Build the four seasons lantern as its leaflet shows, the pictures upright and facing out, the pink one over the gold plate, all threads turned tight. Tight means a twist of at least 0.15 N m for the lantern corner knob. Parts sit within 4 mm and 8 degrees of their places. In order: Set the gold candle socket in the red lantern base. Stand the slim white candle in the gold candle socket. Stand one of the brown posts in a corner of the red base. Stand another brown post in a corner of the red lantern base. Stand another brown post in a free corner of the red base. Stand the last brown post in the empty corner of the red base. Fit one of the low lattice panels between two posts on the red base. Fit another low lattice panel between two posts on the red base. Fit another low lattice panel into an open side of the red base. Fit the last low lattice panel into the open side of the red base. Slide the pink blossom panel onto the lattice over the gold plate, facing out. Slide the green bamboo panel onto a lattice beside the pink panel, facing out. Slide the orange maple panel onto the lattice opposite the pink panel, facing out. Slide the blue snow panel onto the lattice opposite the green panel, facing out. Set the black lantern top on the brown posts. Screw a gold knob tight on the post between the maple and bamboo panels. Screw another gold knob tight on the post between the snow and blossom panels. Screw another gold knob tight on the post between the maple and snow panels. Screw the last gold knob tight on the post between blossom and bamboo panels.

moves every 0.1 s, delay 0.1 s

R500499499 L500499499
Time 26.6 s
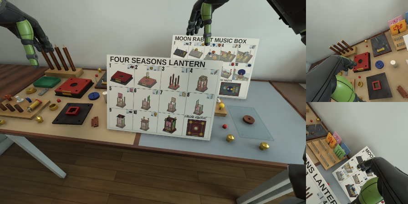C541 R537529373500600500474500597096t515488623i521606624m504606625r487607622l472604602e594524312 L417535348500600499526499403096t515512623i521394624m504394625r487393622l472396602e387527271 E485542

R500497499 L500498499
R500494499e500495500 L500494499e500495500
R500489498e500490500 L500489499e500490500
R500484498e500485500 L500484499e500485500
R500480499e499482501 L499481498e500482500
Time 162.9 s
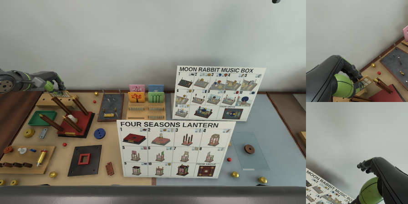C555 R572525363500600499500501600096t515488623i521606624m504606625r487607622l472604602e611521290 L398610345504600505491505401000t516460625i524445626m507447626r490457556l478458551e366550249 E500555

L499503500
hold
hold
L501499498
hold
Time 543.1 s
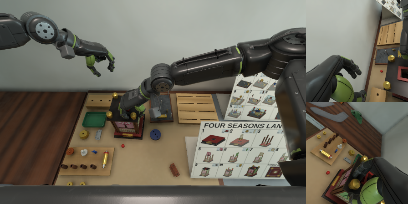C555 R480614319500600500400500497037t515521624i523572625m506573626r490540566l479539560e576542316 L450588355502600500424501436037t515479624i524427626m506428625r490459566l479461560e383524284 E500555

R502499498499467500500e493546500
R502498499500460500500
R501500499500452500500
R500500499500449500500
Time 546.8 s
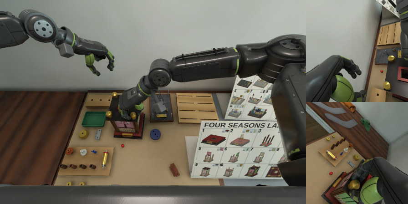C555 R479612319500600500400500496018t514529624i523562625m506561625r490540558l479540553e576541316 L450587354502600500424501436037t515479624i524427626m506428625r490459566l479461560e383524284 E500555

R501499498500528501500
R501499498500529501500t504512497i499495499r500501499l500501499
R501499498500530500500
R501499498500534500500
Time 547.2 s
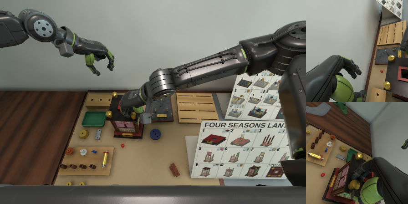C555 R480612318500600500407500537018t514529624i523563625m506562625r490541557l478541551e576540316 L450587354502600500424501436037t515479624i524427626m506428625r490459566l479461560e383524284 E500555

R500499498500543500500i499494498m500494498r499501499l500501499e484520506
R500499498500550500500
R500499499500553500500e460516507
R500499499500555500500
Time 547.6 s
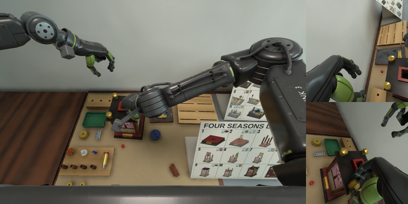C555 R480614318499600500451500587018t515529624i523563625m506562626r490542556l478542551e565549318 L450588354502600500424501436037t515479624i524427626m506428625r490459566l479461560e383524284 E500555

R500499499500556500500e447518501
R500499498500547500500t502507498i500496499m500496498
R500499498500526499500t500501500i500499500m500499500
R501499499500508499500t500498500i500502500m500502500
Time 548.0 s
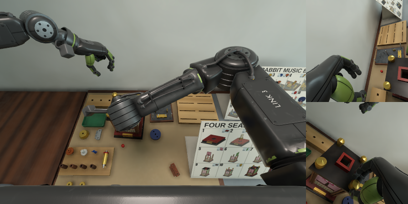C555 R480613319499600501511500599019t514529624i524563625m506562626r490542556l478542551e549555319 L451587355502600500424501436037t515479624i524427626m506428625r490459566l479461560e383524284 E500555

Rt501496500i500504500m500503500
R501499498500499499500t501493500i500508500m500510500r500499502l500499501
Rt501493500i500507500m500510500r501497503
R501499499500491500500t500496500m500506499r500499506l501498505
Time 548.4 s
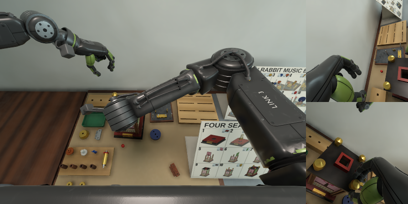C555 R480613318500600501511499599034t515522624i524570625m506571626r490541558l478541551e549555319 L451587355502600500424501436037t515479624i524427626m506428625r490459566l479461560e383524284 E500555

R501499500500472500500t500499500i500502500r500500504l501499503
R502499500500456500500r500500503l501499506e540485501
R503499499500449500500r500500502
R502498498500448500500r500500502l500499504e545484496
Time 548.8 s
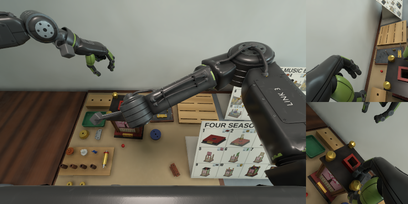C555 R480613319500600500457500590037t515521624i524572625m506573625r490540563l479539558e563550319 L451587355502600500424501436037t515479624i524427626m506428625r490459566l479461560e383524284 E500555

R501498498500448500500r500500502l500500502
R501498499500451500500r500500502e529480494
R500499499500459501500r500500502e515475495 Le500501501
R500499500500466501500
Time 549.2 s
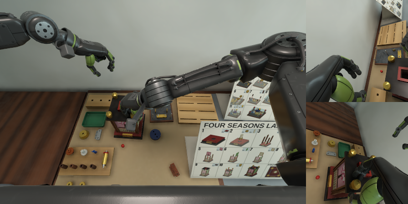C555 R479614318500600500409500542037t515521624i524572625m506573625r490540565l478539560e574541317 L450588355502600500424502436037t515479624i524427626m506428625r490459566l479461560e383524284 E500555

R501499499499470500500
R501496500500472501500
R501498500500474501500e500507501
R501499500500475500500e506530502
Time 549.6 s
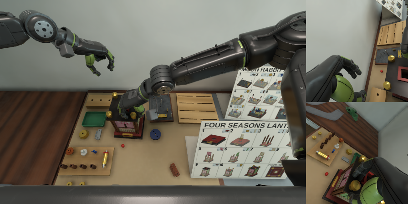C555 R480613319500600500400500506037t515521624i524572625m506573625r490540566l478539560e574534316 L450587355502600500424501435037t515479624i524427626m506428625r490459566l479461560e383524284 E500555

R502500499500473500500e505544502 L502499499
R502500498500466500500e498555501
R501499499500459500500
R501500499500454500500
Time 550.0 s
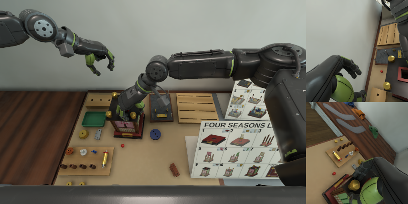C555 R479612318500600499408500462037t515521624i524572625m506573625r490540566l478539560e575550317 L451587355502600500424501436037t515479624i524427626m506428625r490459566l479461560e383524284 E500555

R500499499501450500500t500501500i500499500
R500499498500448500500t500503500m500499500
R501499499500448500500t501507499i500496500m500497500r500500498l501500498
R502499499500461500500t500502500i500499500m500499500r500500501l501500500e462497500
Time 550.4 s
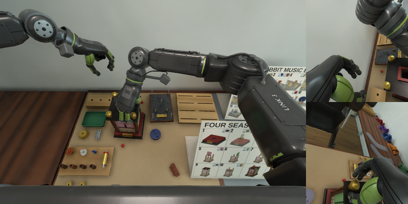C555 R479612318500600499466499406032t515524624i524571625m506571625r490540565l479539559e555559318 L451587354502600500424501436037t515479624i524427626m506428625r490459566l479461560e383524284 E500555

R502499499501482499500t500505499i500496499m500497499r500500499l500500499
Rt500498501i500501500m500500501r500500501l500500501
hold
Rm500501501
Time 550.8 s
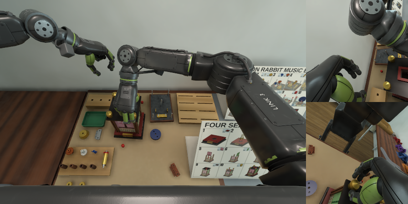C555 R480612318501600499481499402031t515524625i524570625m506571626r490540566l479539559e550558318 L451587354502600500424501436037t515479624i524427626m506428625r490459566l479461560e383524284 E500555

R501499499500500500500
Rt500506500i500495500m500494500
R500500499t500507500
R501500499501500501500t500506500i500495500m500494500
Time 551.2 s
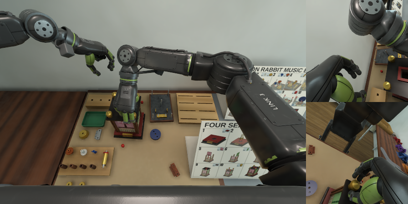C555 R480612318501600499481499402024t515528625i524567625m506566626r490540566l479539560e550558318 L451587354502600500424501436037t515479624i524427626m506428625r490459566l479461560e383524284 E500555

R501500498501501501500t500501500i500495500m500494500
R501499498i500495500m500494499
R501499499500501500500t500500499i500497500m500499499
R501499499500501500500t500508498m500499499
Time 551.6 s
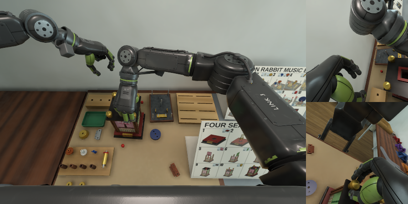C555 R479613318500600500480500402020t515527625i524562626m506562626r490540566l479539560e550558318 L451587354502600500424501436037t515479624i524427626m506428625r490459566l479461560e383524284 E500555

R501499499500501500500t501514497i499498499m500497499r500500498l500500498
R501499499500506500500t501516496i499496498m500495498r500500497
R501499499500525500500t501514497i499495498m500494498r500500497l501500497
R502499498501544500500r500500497e541501499
